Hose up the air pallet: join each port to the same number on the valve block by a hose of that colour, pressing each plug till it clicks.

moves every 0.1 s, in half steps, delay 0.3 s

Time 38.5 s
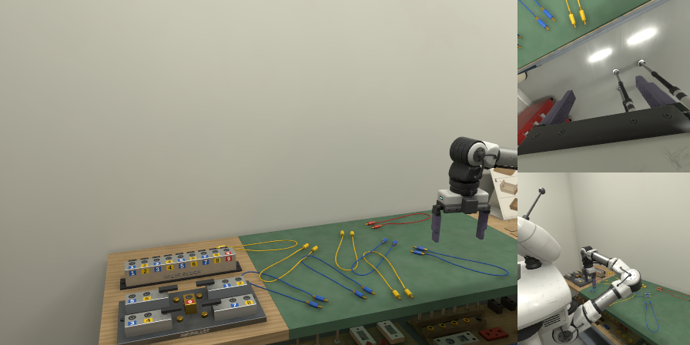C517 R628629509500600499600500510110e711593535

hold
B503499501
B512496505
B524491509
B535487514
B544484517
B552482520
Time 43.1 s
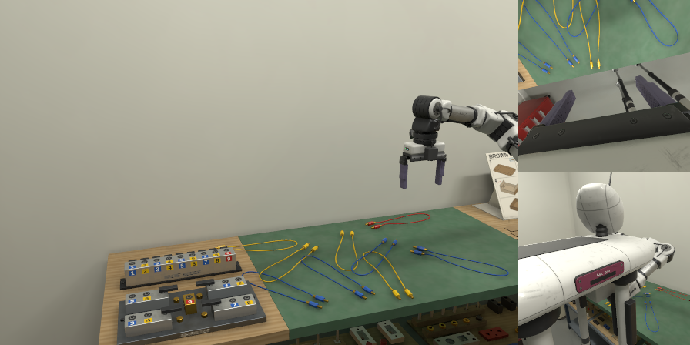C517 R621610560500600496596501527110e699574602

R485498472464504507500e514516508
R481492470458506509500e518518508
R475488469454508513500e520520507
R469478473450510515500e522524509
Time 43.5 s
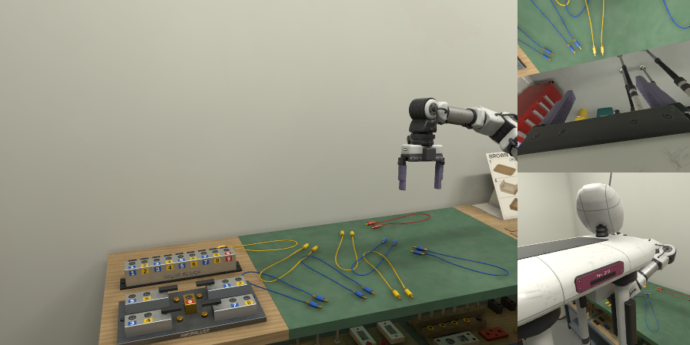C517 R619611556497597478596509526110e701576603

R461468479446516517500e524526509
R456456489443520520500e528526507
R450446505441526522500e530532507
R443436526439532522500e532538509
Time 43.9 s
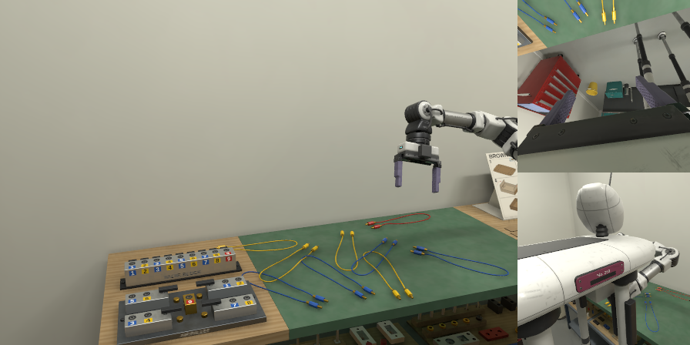C517 R613608549487584447596524514110e705580604

R437432550437540524500e534536507
R434430578435548524500e538536505
R435432612435554522500e540538503
R442444648437562520500e542540501
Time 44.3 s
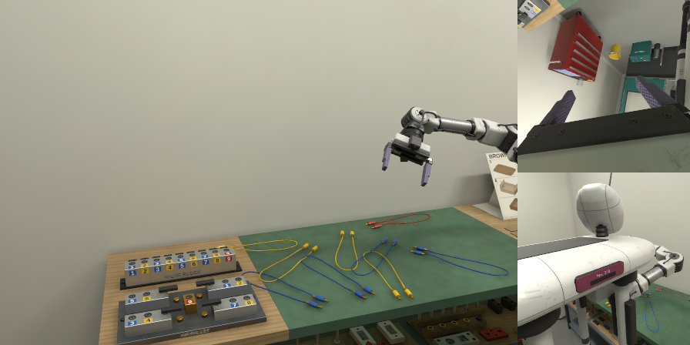C517 R602596550463550422591538482110e711587606

R451462683436568516500e540546501
R466484711432572508500e540544499
R482510729426574498500e536540497
R500536736414572488500e532530495
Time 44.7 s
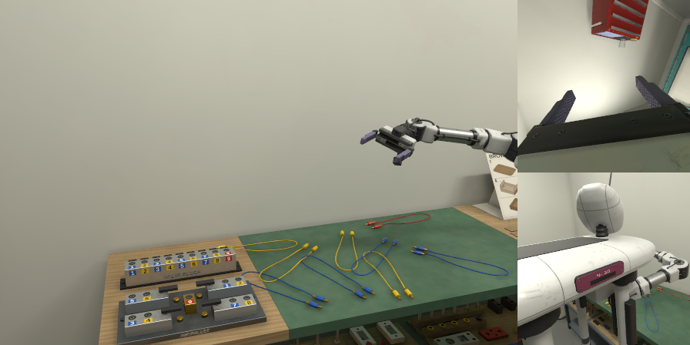C517 R588582574428504431567529432110e719594607

R514554730395564483500e524522495
R524564711378554485500e512512498
R531568687368546496500
R538570661368544504500
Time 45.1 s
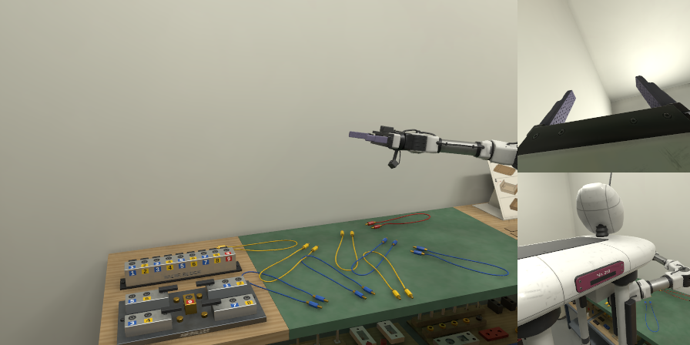C517 R584583622403481484520480404110e727602606

R546576639370544509500
R553582621372546515500
R559586604374548519500e490496502
R562592586377552523500e488490502
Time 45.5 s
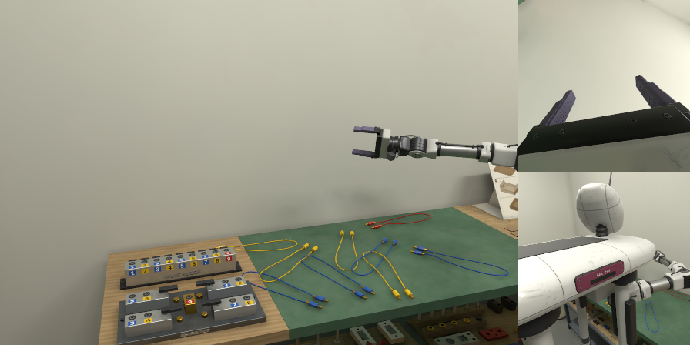C517 R590598663405496532490408461110e727602606

R566590568381556527500e488488502
R567586548385558527500e492490500
R567580530389560527500e492488500
R560574512391562527500e492486498
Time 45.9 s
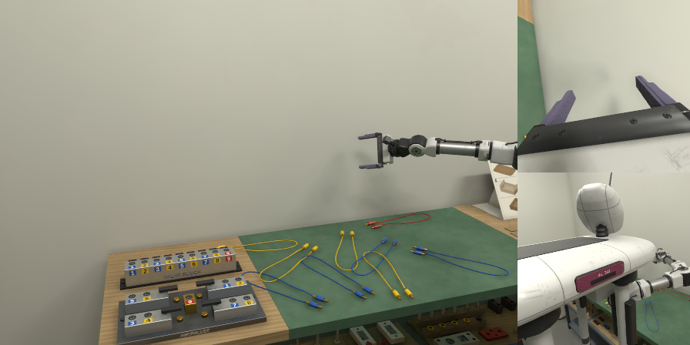C517 R604620688422532554512423563110e725601607

R556564496395562527500e490486500
R550552485399562527500e492488500
R541538479405562525500e492492500
R533526475411560520500e486492502
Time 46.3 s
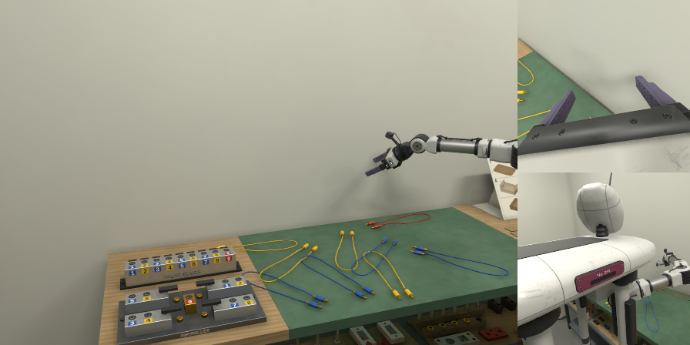C517 R617636694435558548552488585110e724599607

R525516477418556518500e484492502
R520506481426554516500
R514500486434552512500
R510498490440550510500
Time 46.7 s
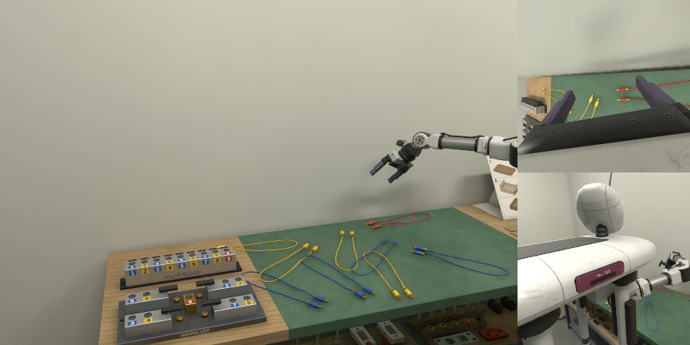C517 R627645689441577524580553529110e721597607

R510494494446548507500
R508494496450546505500
R506492496454544505500
R506492496458540503500
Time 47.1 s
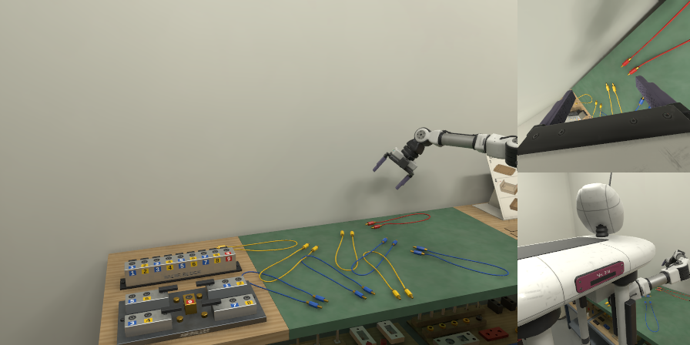C517 R630645686440580510576560476110e719597607

R506490496460536503500
R504490496462534503500
R504490496464532501500
R502490496468530501500
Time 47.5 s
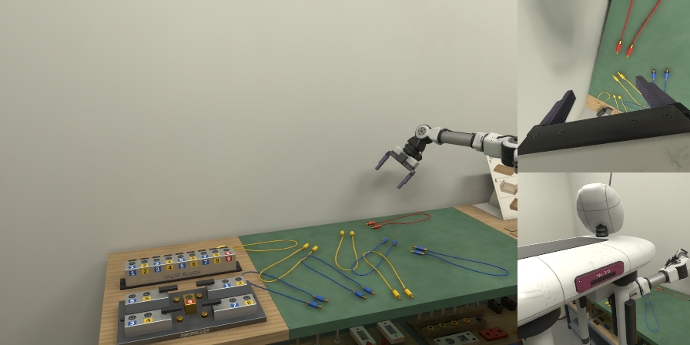C517 R631643685440580502559546433110e716596608

R502490496472526501500
R502492496474522501500
R502492496478520501500
R502494496480516501500
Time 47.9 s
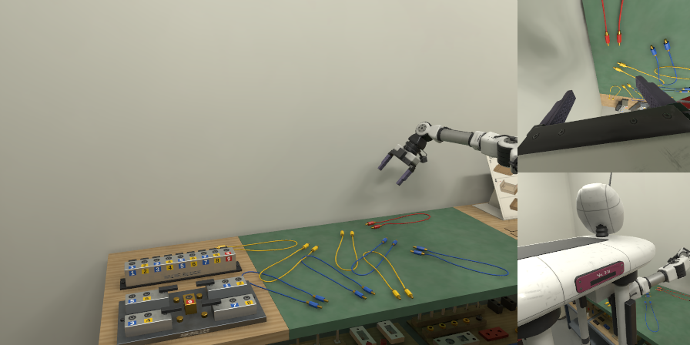C517 R632641684439579495539524411110e713596608

R502494498484514500500
R500496498486512500500
R500496498490508500500
R500498498494504500500
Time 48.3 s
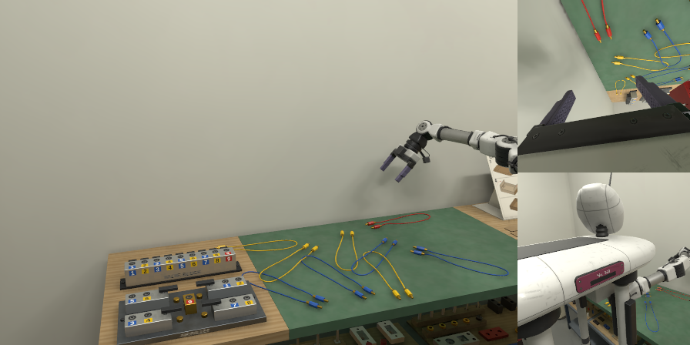C517 R632639683437577491524508403110e711597609

hold
R500500500
hold
hold
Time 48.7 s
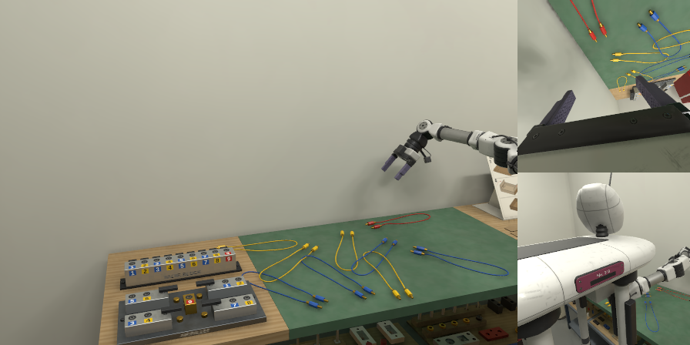C517 R633639683437577489518500402110e710597609

R504514500500500500460
R508530500500500500460e514526504
R512552500500500500460
R516568500
R518584500500500500460
